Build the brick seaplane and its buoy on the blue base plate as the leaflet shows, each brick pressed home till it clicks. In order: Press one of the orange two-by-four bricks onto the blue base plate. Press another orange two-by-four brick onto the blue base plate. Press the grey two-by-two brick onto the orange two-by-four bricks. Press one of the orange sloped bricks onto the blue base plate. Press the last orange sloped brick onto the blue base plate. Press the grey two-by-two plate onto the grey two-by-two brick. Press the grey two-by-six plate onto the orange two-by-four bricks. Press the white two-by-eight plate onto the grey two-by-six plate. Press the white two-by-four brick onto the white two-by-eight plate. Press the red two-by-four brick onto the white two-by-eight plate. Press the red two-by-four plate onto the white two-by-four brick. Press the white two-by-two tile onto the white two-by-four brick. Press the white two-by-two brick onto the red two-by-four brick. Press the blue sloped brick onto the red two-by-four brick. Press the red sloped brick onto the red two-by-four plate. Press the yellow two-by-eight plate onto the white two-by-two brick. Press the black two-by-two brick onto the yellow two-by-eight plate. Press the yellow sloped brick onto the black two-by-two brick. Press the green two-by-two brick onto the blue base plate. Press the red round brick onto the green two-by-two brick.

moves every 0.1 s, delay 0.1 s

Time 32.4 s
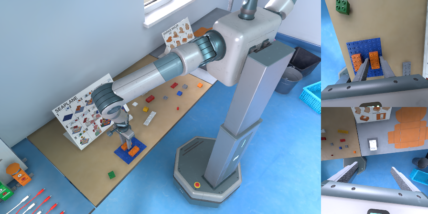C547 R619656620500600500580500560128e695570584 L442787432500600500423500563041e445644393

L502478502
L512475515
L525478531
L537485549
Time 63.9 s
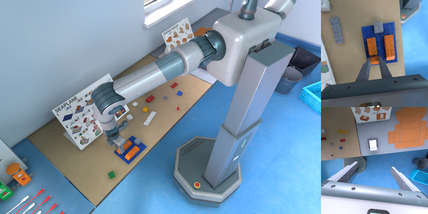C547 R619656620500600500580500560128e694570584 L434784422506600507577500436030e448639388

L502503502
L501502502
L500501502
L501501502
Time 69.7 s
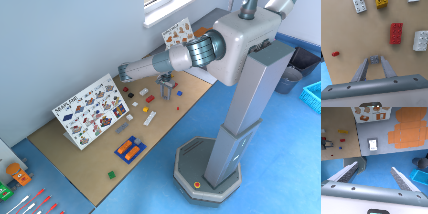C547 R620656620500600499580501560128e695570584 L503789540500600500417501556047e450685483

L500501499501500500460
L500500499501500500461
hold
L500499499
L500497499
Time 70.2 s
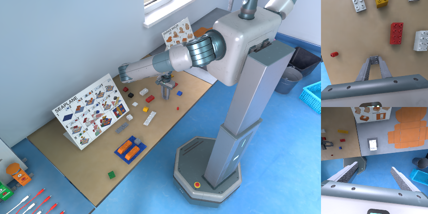C547 R620656620500600500580501560128e695570584 L503790540500600500417500556031e450686483

L499494496
L492488484
L485484467
L476483448500501500500e474480456
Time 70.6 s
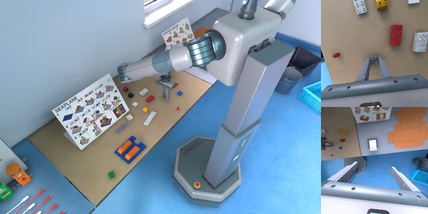C547 R620656620500600499580501560128e695570584 L502788537500600501417500556031e449685482

L471484435e472476443
L467486427499502500500e473474434
L466488424499502500500e477473429
L466490423499502499500e481472426
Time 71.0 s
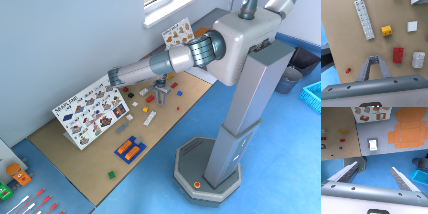C547 R620656620500600500580501560128e695570584 L492783517500600501418500558031e441678464

L466492422500502500500e485469424
L466492423500502500500
L466493422
L466494422499502500500
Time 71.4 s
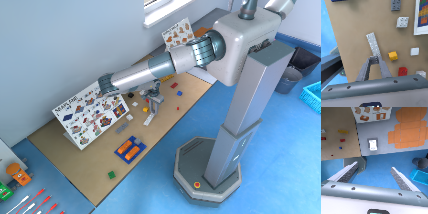C547 R620656620500600499580501560128e695570584 L481780492500600501420500560031e436669440

L466495423
L466496423500502500500
L466497423500502500500
L466498424500502500500
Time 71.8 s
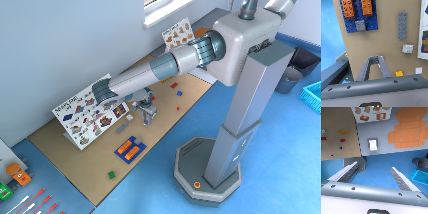C547 R619656620500600500580501560128e695570584 L471779467500600500421500561031e437657415

L467500427
L472504437500501500500
L478507451
L487506469
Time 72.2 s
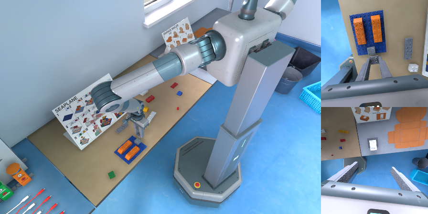C547 R619656619500600500580500560128e695570584 L461780445501600500422500562031e443646397

L493503484
hold
hold
hold
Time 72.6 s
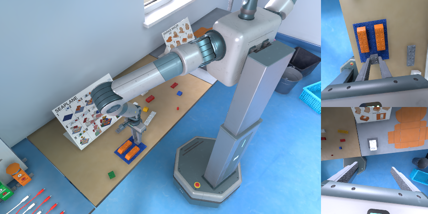C547 R619656620500600500580500560128e694570584 L458781439501600500422500563031e445643393

hold
L501503500500501501500
L502505501
L502505502
L502503502
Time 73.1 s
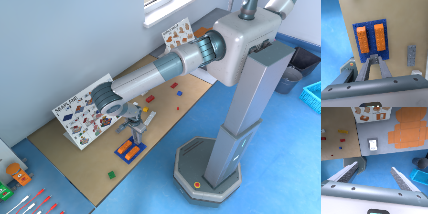C547 R619656620500600500580500560128e694570584 L458782439500600500422500563031e445644394

L501501501
L499500500
L499500498
L499500497500500500500
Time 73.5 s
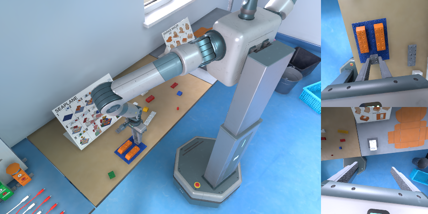C547 R619656620500600500580500560128e694570584 L458783440500600500423500563031e444645395

L501500497
L503500498
L503500500
L502501502
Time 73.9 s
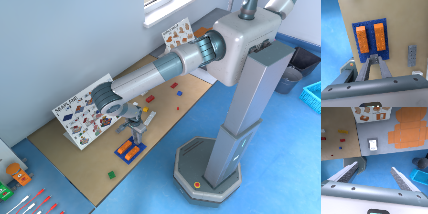C547 R619656620500600500580500560128e694570584 L458783439500600500423500563031e444644394

L501505502
L501509501e496507510
L500510501
hold
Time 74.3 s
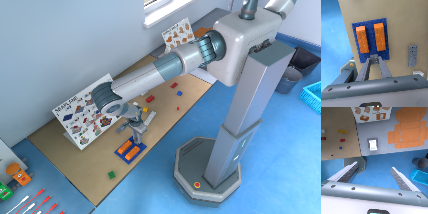C547 R620656620500600500580500560128e694570584 L459784439500600500422500563031e444645395

hold
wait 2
L501503500
L501500499
L501499499
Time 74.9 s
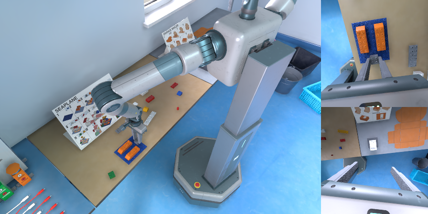C547 R620656620500600500580501560128e694570584 L459784439500600500422500563031e444645396

L501499499500500500510
hold
hold
hold
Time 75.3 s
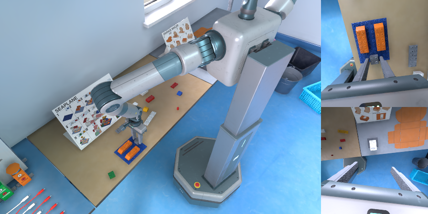C547 R619656620500600500580500560128e694570584 L459784439500600500422500563041e444645396

L501498500
L500491500
L498484502
L489479511
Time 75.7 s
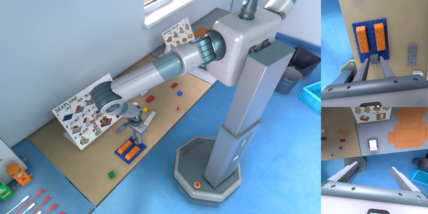C547 R619656620500600500580500560128e694570584 L459782439500600500422500563041e444645395

L478479524
L463484539500501500500
L452492551500501500506
L447501557
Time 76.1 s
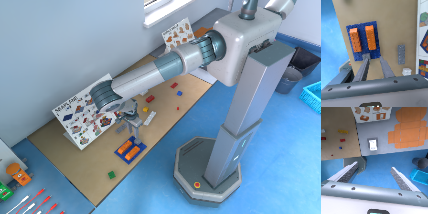C547 R620656619500600500580500560128e694570584 L450776447500600500423500563045e444642394

L447507558e481516545
L455513548e483516545
L466515537
L480512521
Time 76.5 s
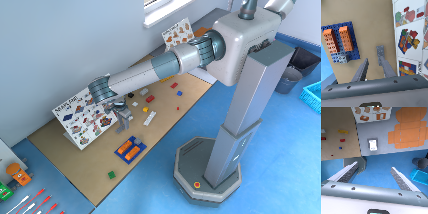C547 R619656620500600500580500560128e694570584 L434779465500600499423501564047e438647407

L491507510
L497502503501501501500
hold
hold
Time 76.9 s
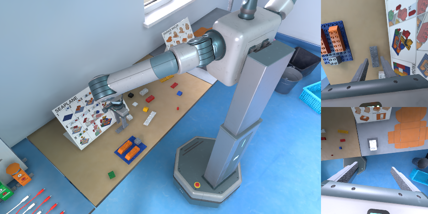C547 R619656620500600500580500560128e695570584 L430782468500600500423500564047e436650413

hold
L499513499
L499524499
L499525499
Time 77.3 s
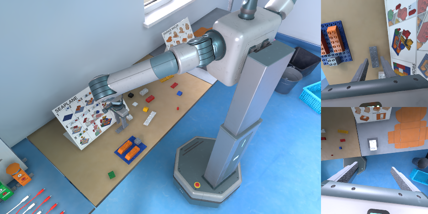C547 R619656620500600500580500560128e695570584 L430784468500600500424500564047e436650414

L500518499500500500500
hold
L501503499500500500460
L501500499500500500460
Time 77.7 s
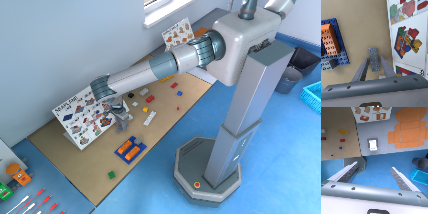C547 R619656620500600500580500560128e695570584 L430790468500600500424500565047e436654417

L501499499500500500460
L500499500500500500490
L500499500500500500490
L500497500500500500490
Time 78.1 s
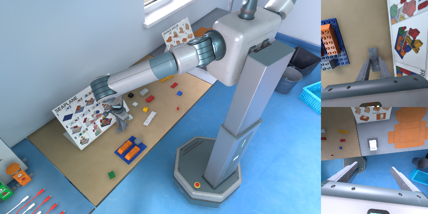C547 R619656620500600500580500560128e695570584 L430790468500600500424500565031e436654417

L501493498500498500500
L505482487500488500500
L509473474500475500500
L514471461500462500500
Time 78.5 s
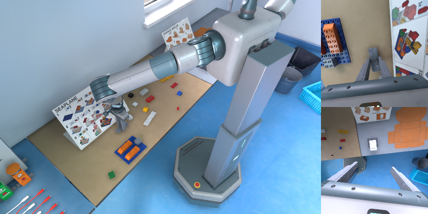C547 R619656620500600500580500560128e695570584 L430787466500600500419500559031e436653416

L517475452500453500500
L519480448500448500500
L520485446500446500500
L519489447500445500500
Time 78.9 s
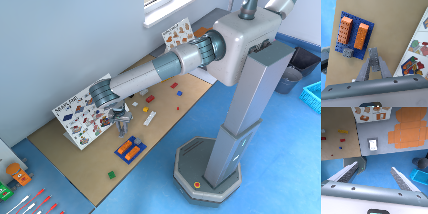C547 R619656619500600500580500560128e695570584 L436779451500600500401500512031e441646401

L519492447500444500500
L519497446500445500500
L519501448500447500500
L517508456500456500500
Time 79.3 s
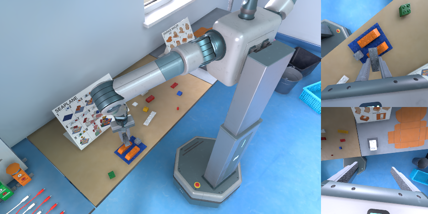C547 R619656620500600500580500560128e694570584 L442777435500600500412500452031e446639390

L513512466500466499500
L508511479500479499500
L504506489499489500500
L502502496
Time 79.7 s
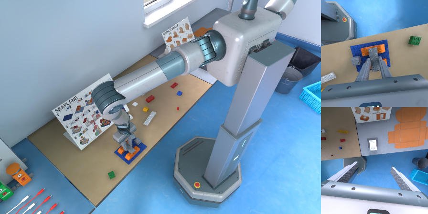C547 R619656620500600500580500560128e694570584 L446781424501600500435500424031e448637387

hold
hold
hold
hold
L501503500501500500500
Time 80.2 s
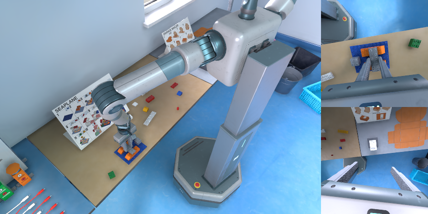C547 R619656620500600500580500560128e694570584 L446781424500600499437499422031e448637387

L501506501
hold
L501503501
L500500501
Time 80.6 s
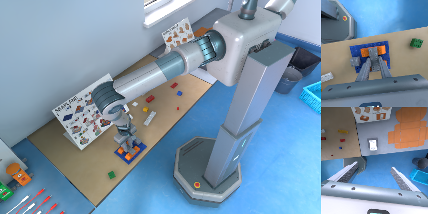C547 R619656620500600500580500560128e694570584 L446782424500600500437500422031e448638388

L499500500
L499500499
L500501497
L501501497
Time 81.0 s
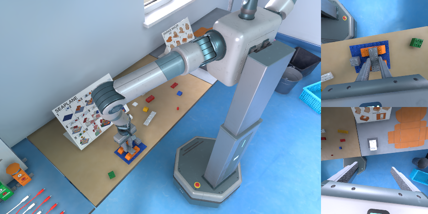C547 R619656620500600500580500560128e694570584 L446782424500600500437500422031e448638388

L503501497
L503501499
L503502500
L501507501
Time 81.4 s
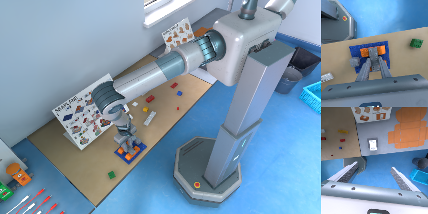C547 R619656620500600500580500560128e694570584 L446783424500600500437500422031e448638388

L501513500
L501514500
hold
hold
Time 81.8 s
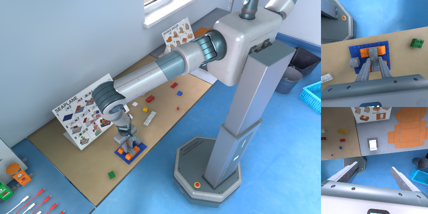C547 R620656620500600499580501560128e694570584 L446784424500600500437499422031e447639389

hold
L501505500
L501500500
L501499500
L501499500501500499510
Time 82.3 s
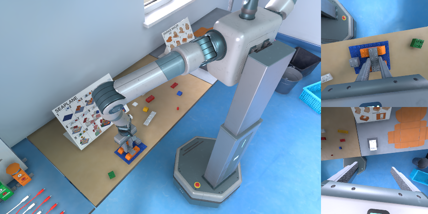C547 R620656620500600499580501560128e694570584 L446784424500600500437499422031e447639389

hold
hold
hold
L501498499
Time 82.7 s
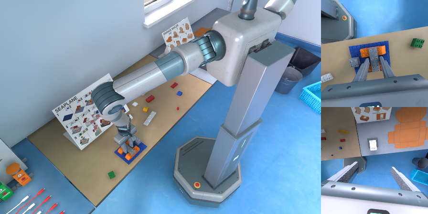C547 R619656620500600500580500560128e694570584 L446784424500600500437500422041e448639388

L501491499
L502483502499501501500
L509479516499509501500
L517480534499520500500
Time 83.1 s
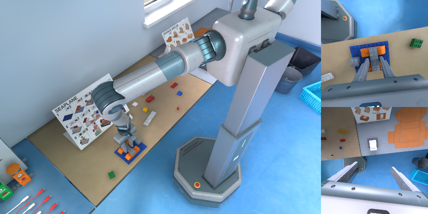C547 R619656620500600500580500560128e694570584 L446781424500600500437500423041e448637387

L527485554500531500500
L533490568500539500506e484522528
L537494577500544500500
L537497580500546500500
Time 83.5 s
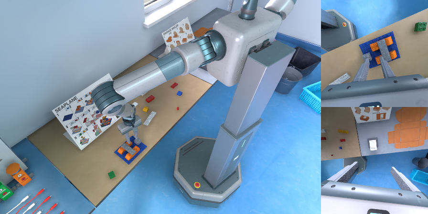C547 R619656619500600500580500560128e694570584 L453776438500600500418500443042e446640390

L539500581500547500500
L539503580500547500500e478539570
L539506579501546500500e481538579
L537509577501545500500
